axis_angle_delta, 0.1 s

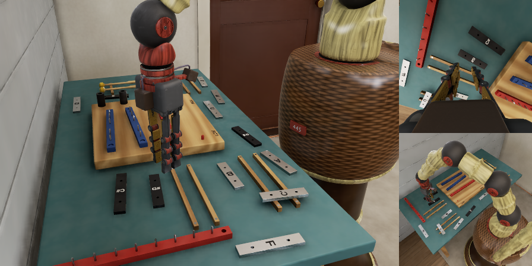R 641 32 104, -1 -1 -100, 21 -98 0, 33. Base. Camera 908 618 488, -46 -76 -46, -85 52 -1

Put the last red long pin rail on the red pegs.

position: 2.4 4.8 -0.9; rotation: 0.04 -0.03 -1.00 8.8
base: 0.0 0.0 0.0
